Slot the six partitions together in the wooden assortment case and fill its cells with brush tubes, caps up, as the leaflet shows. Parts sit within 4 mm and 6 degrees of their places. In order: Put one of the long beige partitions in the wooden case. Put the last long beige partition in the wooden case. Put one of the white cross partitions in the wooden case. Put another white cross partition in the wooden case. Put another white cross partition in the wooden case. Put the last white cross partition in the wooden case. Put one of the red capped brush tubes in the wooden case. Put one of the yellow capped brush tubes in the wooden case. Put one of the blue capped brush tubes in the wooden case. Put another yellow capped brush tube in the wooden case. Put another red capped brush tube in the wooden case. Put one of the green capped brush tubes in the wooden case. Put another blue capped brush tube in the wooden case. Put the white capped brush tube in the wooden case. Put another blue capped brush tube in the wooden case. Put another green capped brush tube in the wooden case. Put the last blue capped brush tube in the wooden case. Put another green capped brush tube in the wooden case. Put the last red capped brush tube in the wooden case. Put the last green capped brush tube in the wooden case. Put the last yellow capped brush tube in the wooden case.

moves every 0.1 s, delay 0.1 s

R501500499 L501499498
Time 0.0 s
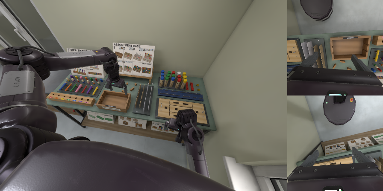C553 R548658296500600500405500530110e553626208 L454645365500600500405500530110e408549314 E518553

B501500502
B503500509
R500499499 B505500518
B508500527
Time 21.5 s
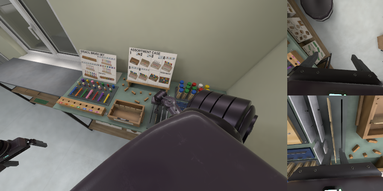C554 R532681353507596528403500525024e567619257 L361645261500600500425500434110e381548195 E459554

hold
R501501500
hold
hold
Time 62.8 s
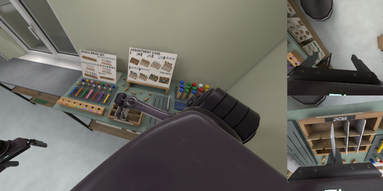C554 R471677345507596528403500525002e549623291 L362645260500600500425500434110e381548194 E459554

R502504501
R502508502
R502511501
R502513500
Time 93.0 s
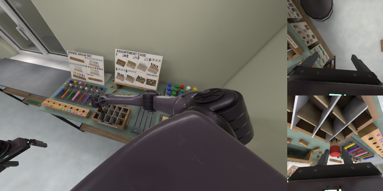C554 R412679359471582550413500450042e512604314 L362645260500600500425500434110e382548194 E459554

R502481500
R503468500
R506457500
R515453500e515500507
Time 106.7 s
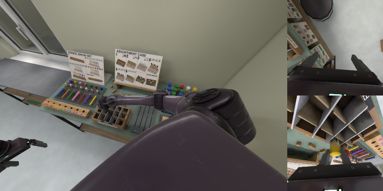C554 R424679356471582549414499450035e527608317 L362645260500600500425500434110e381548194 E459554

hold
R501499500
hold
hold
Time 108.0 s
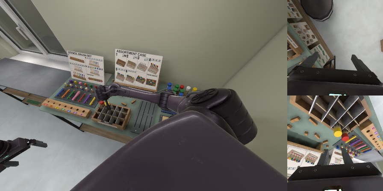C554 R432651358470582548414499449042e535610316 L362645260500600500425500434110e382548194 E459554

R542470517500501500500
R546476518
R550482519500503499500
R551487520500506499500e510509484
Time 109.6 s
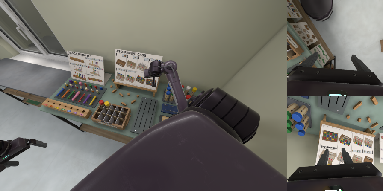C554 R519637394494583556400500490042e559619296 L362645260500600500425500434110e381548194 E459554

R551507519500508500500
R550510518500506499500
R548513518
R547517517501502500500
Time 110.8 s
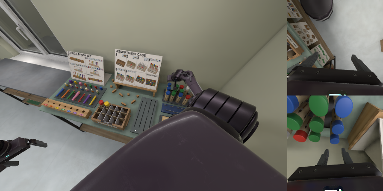C554 R563669412500582557400500501042e582608295 L361645260500600500425500434110e381548194 E459554

R499504497
hold
hold
hold
hold
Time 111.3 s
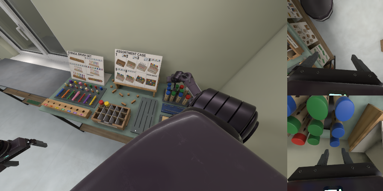C554 R563671412500582557400500501042e581609295 L361645260500600500425500434110e381548194 E459554

hold
R499499498
hold
R499499498
hold
R500499499
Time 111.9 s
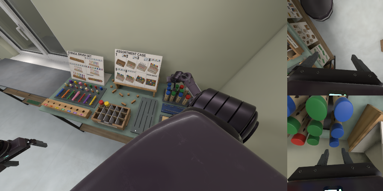C554 R562671411500582557400500501042e581609295 L361645260500600500425500434110e381548194 E459554

hold
R501504499
R501510498
R501515498
R500517499500499500500
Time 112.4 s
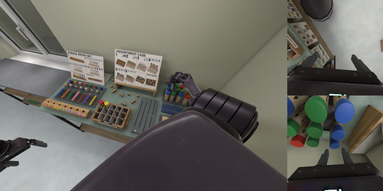C554 R562673411500582557400500501042e581609295 L361645260500600500425500434110e381548194 E459554

R500513499
R501507499
R500503498
R500500498
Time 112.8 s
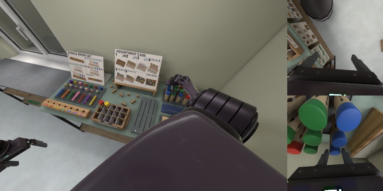C554 R562679411500583557400500500042e580609296 L361645260500600500425500434110e381548194 E459554

hold
R501499499500500500489
R500499499
hold
hold
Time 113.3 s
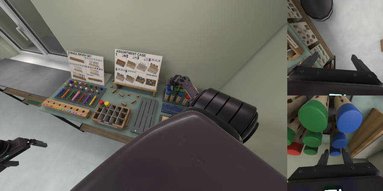C554 R562680411500583556400500500041e580609296 L361645260500600500425500434110e381548194 E459554

hold
hold
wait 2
R501490498
R501480498e505496501
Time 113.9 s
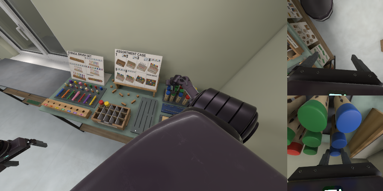C554 R562679411500583556400500500034e580609296 L361645260500600500425500434110e381548194 E459554

R500467499e506495502
R500456499
R500450499
R500448498
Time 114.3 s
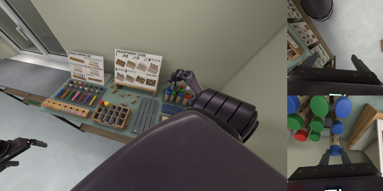C554 R562661411500582557400500500034e583608295 L361645260500600500425500434110e381548194 E459554

R497451495
R493459489
R485473477
R477487466499499500500
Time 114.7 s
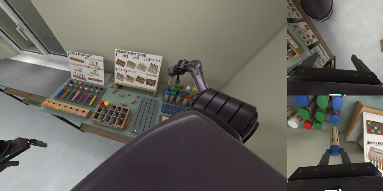C554 R559644406500582557400500500034e580610294 L361645260500600500425500434110e381548194 E459554

R469495461499496500500
R463498461500495500500e494510480
R458500463500494500500e494508483
R455501466500493500500
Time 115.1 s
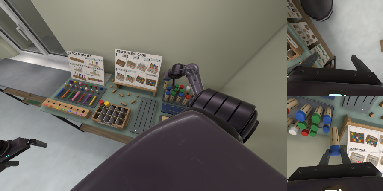C554 R543642390496583556400501493034e578614286 L361645260500600500425500434110e381548194 E459554

R453501470500493500500
R452500473500493500500
R451500475500493501500
R450500476500493501500
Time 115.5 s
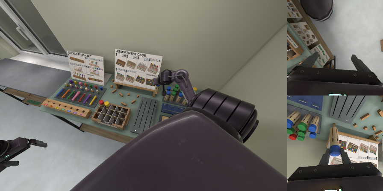C554 R522643377491582556402501482034e573617282 L362645261500600500425500434110e381548194 E459554

R450500478500493500500e488504508
R450499480500493500500e488503514
R449500482500493501500e487502517
R449500483500493501500e486501519
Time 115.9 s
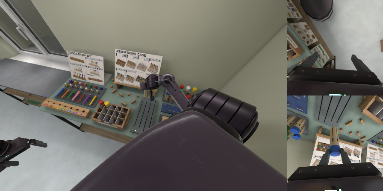C554 R502643370486583555404501473034e570618284 L362645260500600500425500434110e381548194 E459554

R449500484500493500500e484500522
R449500484500493500500e481499524
R449500485500493501500e478498525
R448500486500493501500e474497525
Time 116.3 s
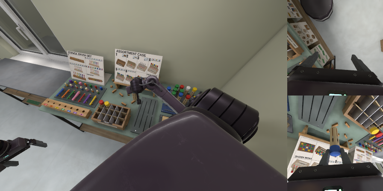C554 R476643362480583552407501462034e561618296 L362645260500600500425500434110e381548194 E459554

R448499487500493501500e471496524
R448499487500493501500e468495524
R448500487500494501500e466493522
R450499488500495501500e464492520
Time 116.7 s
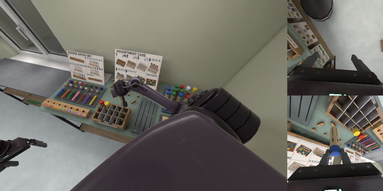C554 R455643357475583550411501454034e552617304 L362645260500600500425500434110e381548194 E459554

R457499489500496501500e467492516
R466499491e472493511
R478499494e480494507
R490499497e488496504
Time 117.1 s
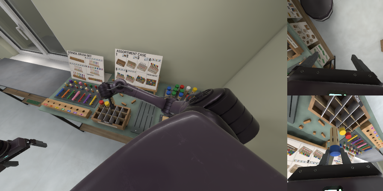C554 R438644352473583549413501451034e539614311 L362645260500600500425500434110e382548194 E459554

R497499498e494498502
Re496498501
hold
hold
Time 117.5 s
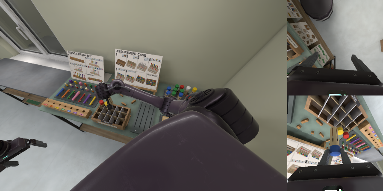C554 R435644352472583549413500451034e536614311 L362645260500600500425500434110e381548194 E459554

hold
hold
R503499500
R504499501
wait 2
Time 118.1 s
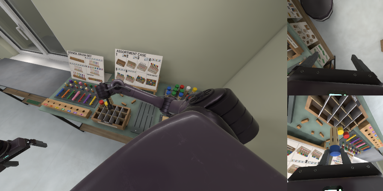C554 R436644352472582549413500451034e536614311 L362645260500600500425500434110e381548194 E459554

hold
R502508500
R502517500
R501529500499499500500
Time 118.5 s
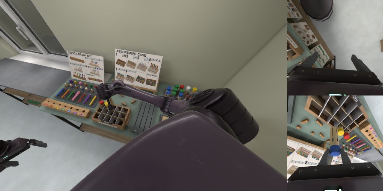C554 R436647352472582549413500451034e538612313 L362645260500600500425500434110e381548194 E459554

R501540500
R502547500
R503549500
R502543500e495493508
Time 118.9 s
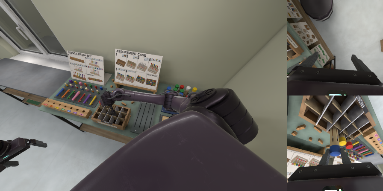C554 R436665352472583548413500450034e540610317 L362645260500600500425500434110e381548194 E459554

R502534499
R501521499
R501511499
R501503500
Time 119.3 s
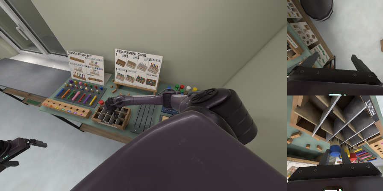C554 R436678352472583548413500450034e538608319 L362645260500600500425500434110e381548194 E459554

R502501499
R502501499500500500500
hold
R501499500500500500500
hold
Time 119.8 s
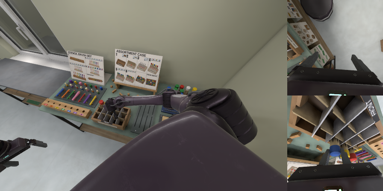C554 R436679352472583549413500450034e538608319 L362645260500600500425500434110e381548194 E459554

hold
hold
R502500500500500500510
R502500500500500500508
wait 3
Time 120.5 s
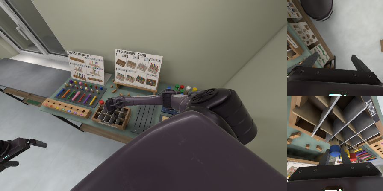C554 R436679352472583549413500450037e538608319 L362645260500600500425500434110e381548194 E459554

R501499500
hold
hold
R502491499
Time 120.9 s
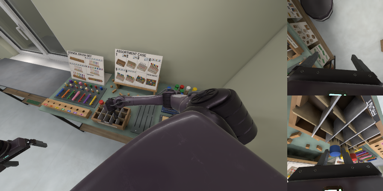C554 R436679352472583549413500450042e538608319 L362645260500600500425500434110e381548194 E459554

R502482499
R503470500
R505459501
R513453502
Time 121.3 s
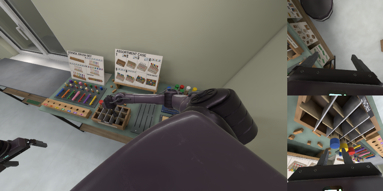C554 R437666352472583549413500450042e541609318 L362645260500600500425500434110e381548194 E459554

R521453504
R532460508e515511484
R541468510499501500500e517512480
R548477512500502500500e520512476
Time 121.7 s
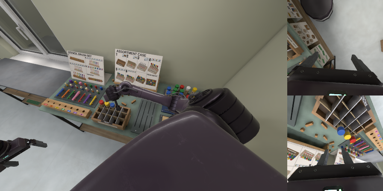C554 R447649355472583549413500450042e547612314 L362645260500600500425500434110e381548194 E459554

R552485513500504499500e521511475
R554492513500506499500e521508477
R554496513500508500500e523504479
R555499512500510500500e523502480
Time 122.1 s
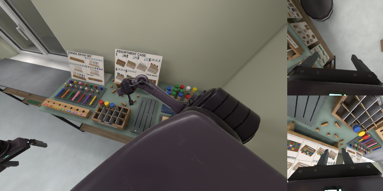C554 R472643362476583551410500457042e560617300 L362645260500600500425500434110e381548194 E459554

R555500511500510500500e523500481
R555501511500510500500e522498482
R556501510500510499500e522496482
R556500509500509499500e521495482
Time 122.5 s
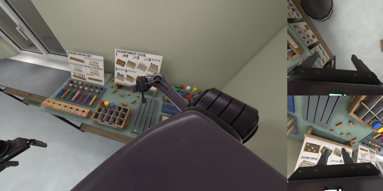C554 R496643367484583554404500471042e571616291 L362645260500600500425500434110e381548194 E459554

R555500508500509500500e521493482
R555500507500510500500e521492483
R555500506500510500500e520491483
R555500505500510500500e518491482
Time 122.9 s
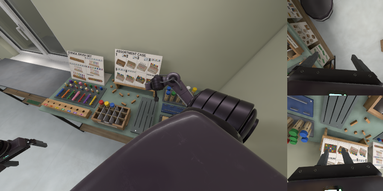C554 R517643370490583555401500484042e579614284 L362645260500600500425500434110e381548194 E459554

R555500504500510500500e516491482
R555499503500509500500
R555499502500509499500
R555500501500510499500
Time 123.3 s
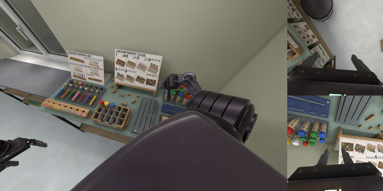C554 R544643372499583556400500500042e588609273 L361645261500600500425500434110e381548194 E459554

R555500501500510500500
R556500500500510500500
R556500498500509500500e508491485
R555500497501509499500e508491486
